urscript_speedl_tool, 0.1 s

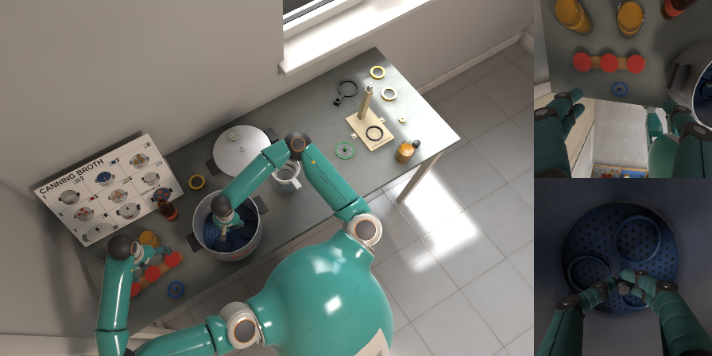R -211 1357 402, -5 100 1, -100 -5 4, 9, tips 0 -16 145, 12 5 145, -12 15 147. L -431 1208 238, 0 100 0, 81 0 59, 110, tips 0 65 146, 12 -63 147, -12 -63 147. Base. Camera 1424, -5 92 40, 100 5 0

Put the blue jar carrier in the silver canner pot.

speedl(in_tool([0.003, 0.004, -0.082, 0.17, 0.09, 0.00]), a=5) # right
rq_move(226) # right
set_thumb([0.000, -0.013, 0.002]) # right
set_index([0.000, 0.020, 0.000]) # right
set_middle([0.000, 0.020, 0.004]) # right
speedl(in_tool([0.208, -0.171, 0.024, 0.00, 0.00, 0.00]), a=5) # left
rq_move(64) # left
set_thumb([0.000, -0.018, 0.008]) # left
set_index([0.000, 0.034, 0.008]) # left
set_middle([0.000, 0.035, 0.008]) # left
set_base([0.000, 0.000, 0.00])
